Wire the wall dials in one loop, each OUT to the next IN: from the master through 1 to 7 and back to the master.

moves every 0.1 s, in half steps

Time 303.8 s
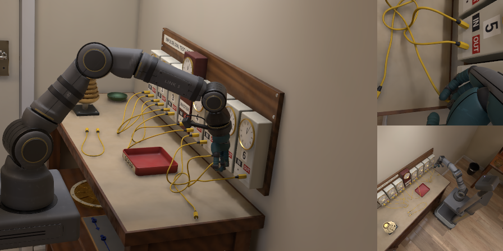C519 R536659613505590456539539584013t515522590i514557592m505536562e450588609

R460532487503584482500e442474526
R459532489503584472500e433476531
R459536489499584461500e426484548
R459540489494584454500e425506578
R465544492485582448500
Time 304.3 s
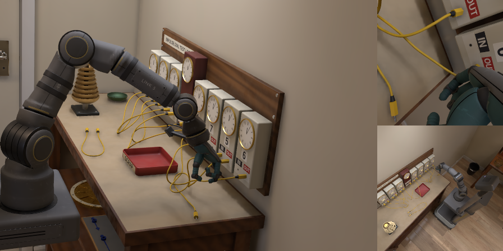C519 R527666610493591459586526544013t515522590i514557592m505536562e436584617

R472544495479578447500
R486554498481556458500
R494564499489532474500
R498554498
R500532498
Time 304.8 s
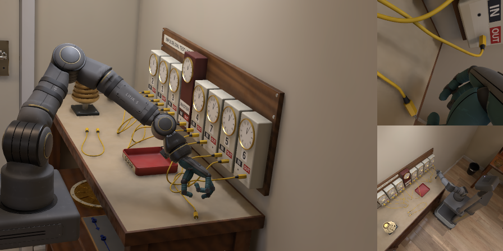C519 R522678609500587451600500501013t515522590i514557592m505536562e427601641

R500510498
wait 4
R502500498
hold
hold
hold
R504522491490496500500
